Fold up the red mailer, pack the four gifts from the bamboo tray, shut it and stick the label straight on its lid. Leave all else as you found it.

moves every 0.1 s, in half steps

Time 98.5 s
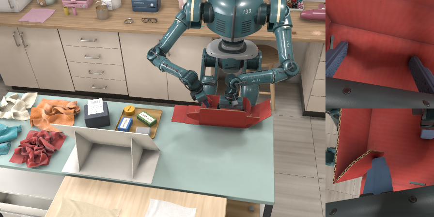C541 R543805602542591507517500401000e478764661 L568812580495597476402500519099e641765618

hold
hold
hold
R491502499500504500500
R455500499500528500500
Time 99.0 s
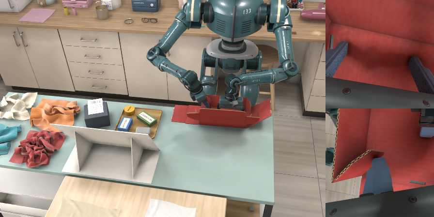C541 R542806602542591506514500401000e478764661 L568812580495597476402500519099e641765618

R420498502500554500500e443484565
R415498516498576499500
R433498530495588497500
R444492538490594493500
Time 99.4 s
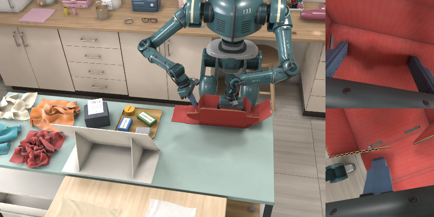C541 R527805605540590484466498406000e465761678 L568812580495597476402500519099e641765618

R448486540485594490500
R455488542480588487500
R463494545476582486500
R472502546473576487500
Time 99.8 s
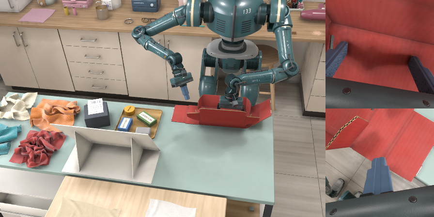C541 R516803616523580445413492452000e456753702 L568812580495597476402500519099e641765618

R478506545472572489500
R481506540475560491500
R488502521486536493500
hold
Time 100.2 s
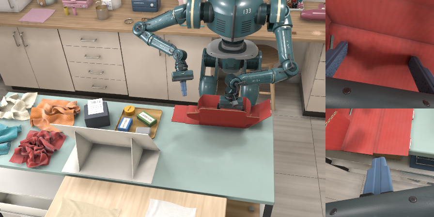C541 R513803623507571430401494485000e457753714 L568812580495597476402500519099e641765618

R497502498
hold
hold
R494522498492514497500
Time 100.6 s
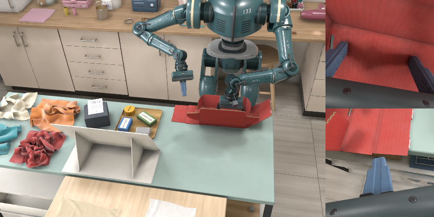C541 R513804623505570429401494487000e457753714 L568812580495597476402500519099e641765618

R486542496483528496500
R483552496480534494500
R483550493482534495500
R485548490484528495500
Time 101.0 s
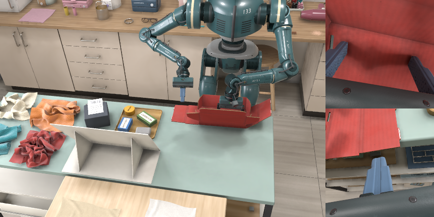C541 R510814622490560421401498511000e464765720 L568812580495597476402500519099e641765618

R488544482488520497500
R489530469494510498500
R490508457
R494476465
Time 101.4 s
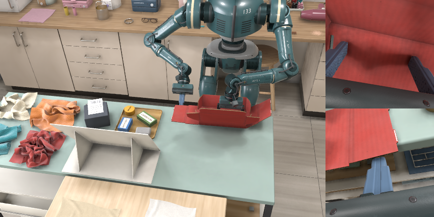C541 R508818615486557419401500517000e471774720 L568812580495597476402500519099e641765618

R503452481
R512440489503500499500
R519440489507500500500
R529442488511500498500
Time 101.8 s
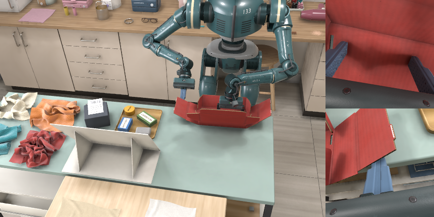C541 R510806613486560421402500518000e469773715 L568812580495597475402500518100e641765618

R537446491514500497500
R544454491514500497500
R550460490514498497500
R555468489514498497500e538534427
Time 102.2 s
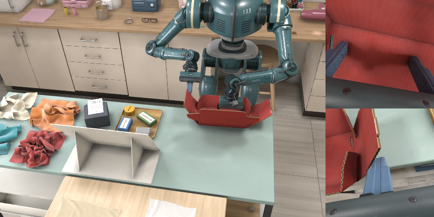C541 R520797612487568427402500517000e473779704 L568812580495597475402500518100e641765618

R560476489514500497500e546534423
R564484487514500497500
R561490487511500498500
R539496492507500500500
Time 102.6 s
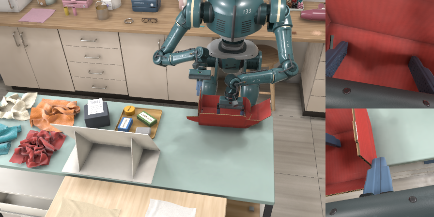C541 R531793610488573433402500518000e484786689 L568812580495597475402500518100e641765618

R517500497
hold
R501500498
hold
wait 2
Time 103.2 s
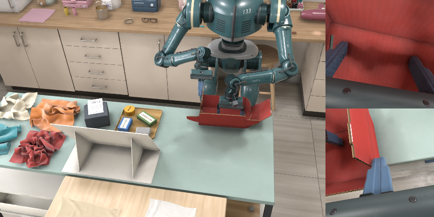C541 R533793610488574434402499518000e486786687 L568812580495597475402500518100e641765618

R496500499
R473504504496500499500
R447510508490500501500
R434520509487500501500
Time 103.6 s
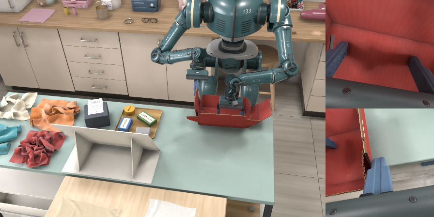C541 R526794611487571431402500518000e481784693 L568812580495597475402500518100e641765618

R437526509486500503500
R442534508486500503500
R448538506486500503500
R468526505
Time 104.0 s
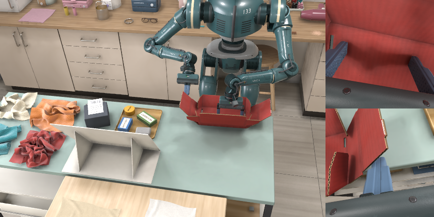C541 R514801613486564424402500518000e471776708 L568812580495597475402500518100e641765618

R489510502497498501500
hold
R499500497500500500500
hold
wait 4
